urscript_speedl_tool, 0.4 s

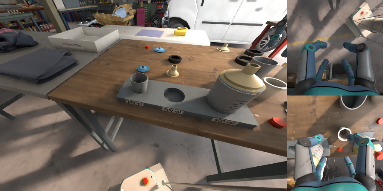R 377 88 246, 0 100 1, 44 1 -90, 79, tips 0 -46 123, 46 0 123, 0 46 123, -46 0 123. L -453 33 38, 0 100 0, 93 0 36, 58, tips 0 35 123, 35 0 123, 0 -36 123, -36 0 123. Base. Head -21 46. Camera 251, 0 72 69, 100 0 0

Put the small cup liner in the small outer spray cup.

speedl(in_tool([0.076, 0.047, 0.122, 0.00, 0.00, 0.00]), a=5) # right
rq_move(94) # right
set_thumb([0.000, 0.000, 0.000]) # right
set_index([0.000, 0.000, 0.000]) # right
set_middle([0.000, 0.000, 0.000]) # right
set_ring([0.000, 0.000, 0.000]) # right
speedl(in_tool([0.000, 0.000, 0.000, 0.00, 0.00, 0.00]), a=5) # left
rq_move(138) # left
set_thumb([0.000, 0.000, 0.000]) # left
set_index([0.000, 0.000, 0.000]) # left
set_middle([0.000, 0.000, 0.000]) # left
set_ring([0.000, 0.000, 0.000]) # left
set_base([0.000, 0.000, 0.000])
set_head([0.00, 0.00])
